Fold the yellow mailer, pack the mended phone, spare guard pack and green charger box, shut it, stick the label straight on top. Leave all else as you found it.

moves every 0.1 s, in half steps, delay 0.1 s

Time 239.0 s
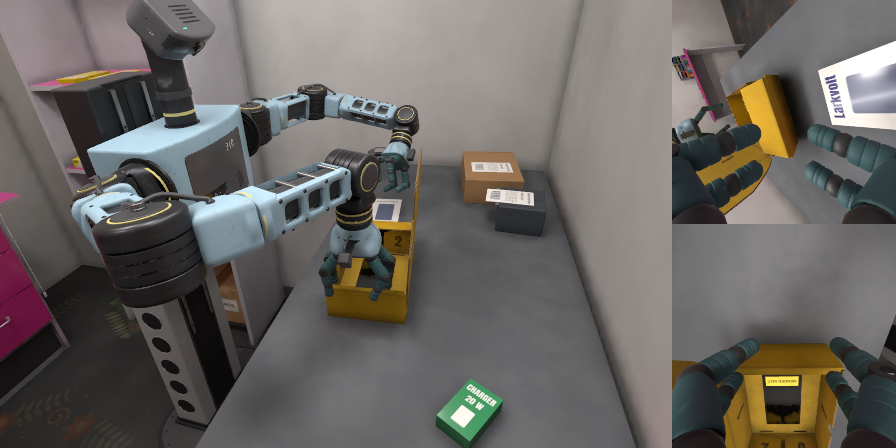C530 R497612385501600500403501524062t519471631i519550631m481550631r481450631e437554333 L523611487468556423536582545035t519526610i519475610m481474610r481526610e472568563

R464554385t500505500e423526458 L493504473480458532500
R469584400t500505500 L493508473486470523500
R474600415t500505500 L492514471
R481590443t500505500 L489524463
R488568470t500505500 L488534456
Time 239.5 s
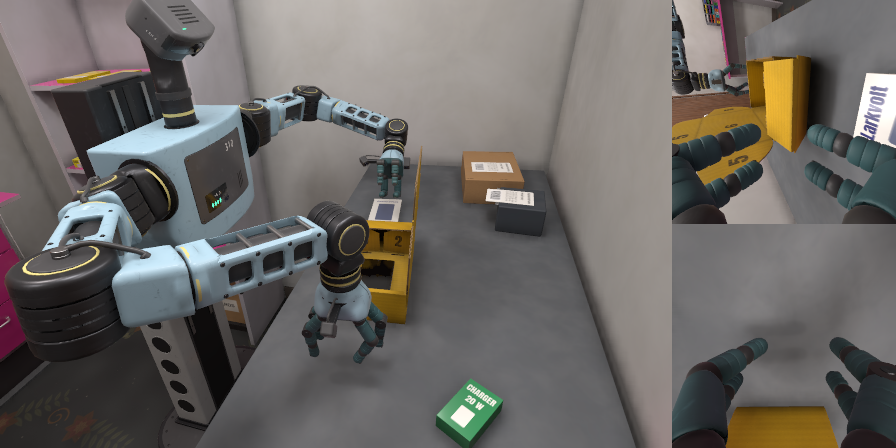C530 R491627363500600500403500524055t519479631i519550631m481550631r481450631e424561326 L523612481478542412510591541035t519526610i519475610m481474610r481526610e470569564

R494544491t500505500 L485540452
R496530499t500505500 L485538454
R498518500t500505500 L488526468
R498510500t500505500 L493514483
Rt500505500
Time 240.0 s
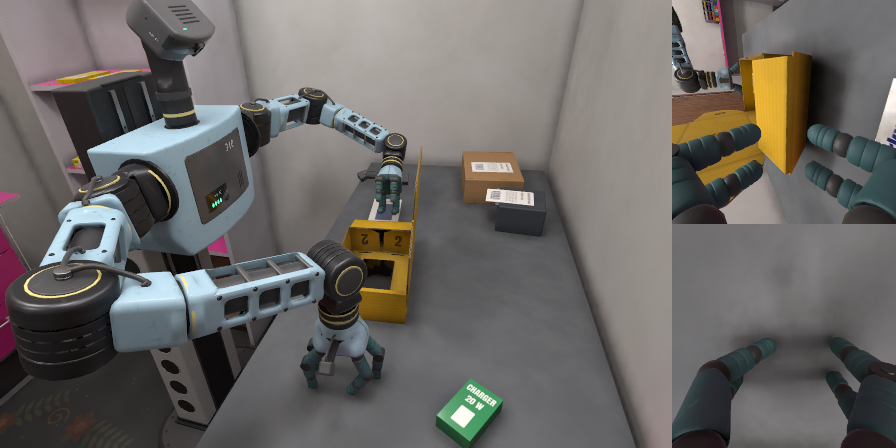C530 R490635361500600500403500524047t519487631i519550631m481550631r481450631e424563326 L520619472478542412510591540035t519526610i519475610m481474610r481526610e473571562

Rt500505500
Rt500505500
Rt500505500
Rt500505500
Rt500504499i500493501m500492501r500509501
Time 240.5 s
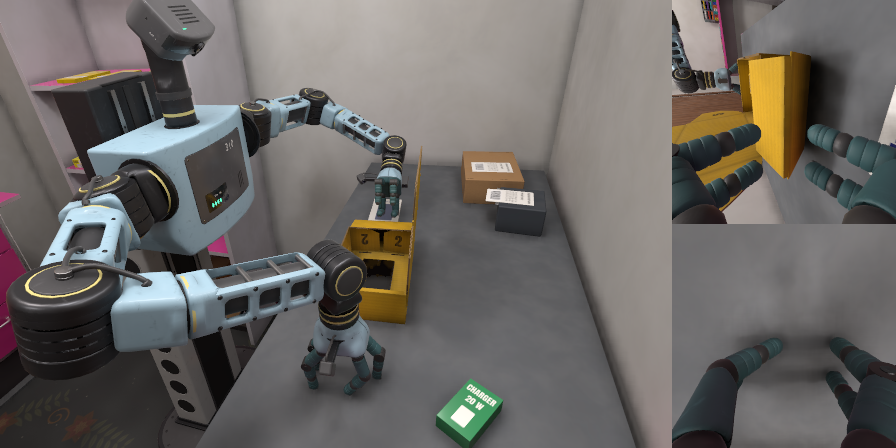C530 R490635361501600499403501524041t519493631i519550631m481550631r481450631e424563326 L520620472478542412510591540035t519526610i519475610m481474610r481526610e473571562

Rt500510495i500478500m500477500r500523500
Rt500517490i500465496m500464496r500536496
R500498500t500515490i500466494m500466494r500533493
R500478500t500493502i500487498m500488498r500510498
R501452506t500458512i500520503m500521503r500478504
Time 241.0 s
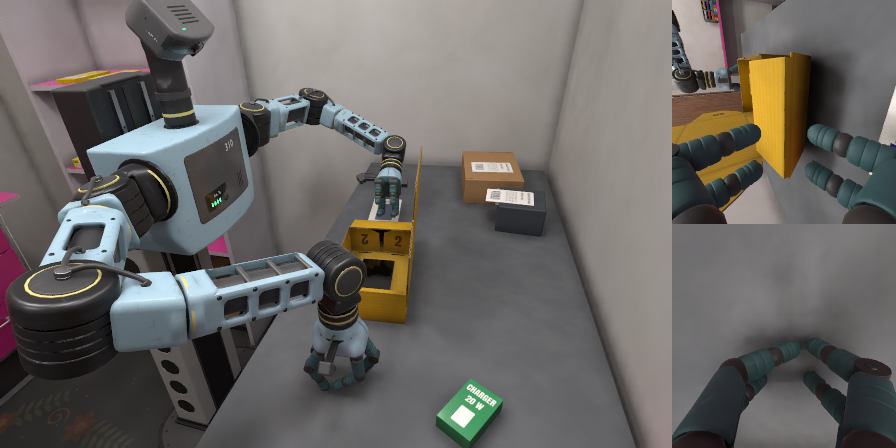C530 R490635361500600500403500524000t519509622i519522630m481521629r481480629e424563326 L520620472478542412510591540035t519526610i519475610m481474610r481526610e473571562

R504432524t500444510i500535502m500538503r500460504
R511426545t500450502i500532500m500534501r500465501
R518426564t500470497i500520499e540464519
R520428576i500509499m500509499
R522436583
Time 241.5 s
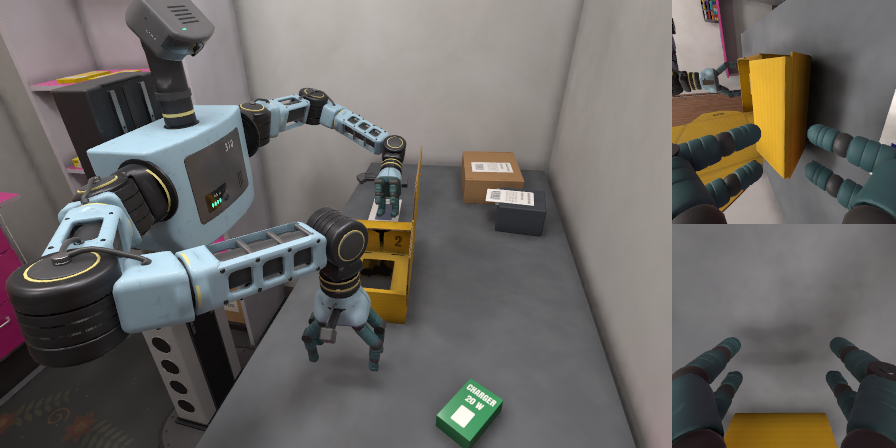C530 R492621369500600499403500524091t519446632i519554631m481554631r481446631e429557328 L520620472478542412510591541035t519526610i519475610m481474610r481526610e473571562

R523448587r500499500
R524464593
R526478597
R527490599
R525496601
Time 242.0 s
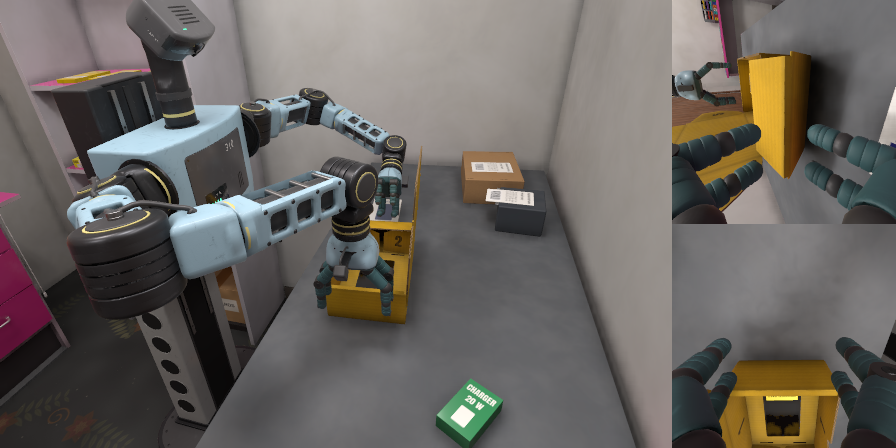C530 R497612386500600499403500524096t519444631i519556631m481556631r481444631e440553335 L520620472478542412510591541035t519526610i519475610m481474610r481526610e473571562

R525500601
R525500601
R525500601e560492572
R525500599
R523506591
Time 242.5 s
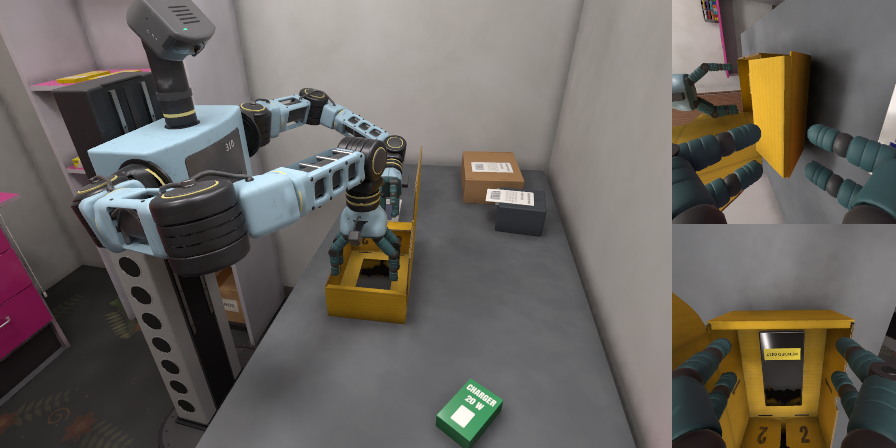C530 R504612410500600499403500524096t519444631i519556631m481556631r481444631e457551353 L520620472478542412510591541035t519526610i519475610m481474610r481526610e473571562

R521516577
R516536554
R512556532
R507574513
R505576503
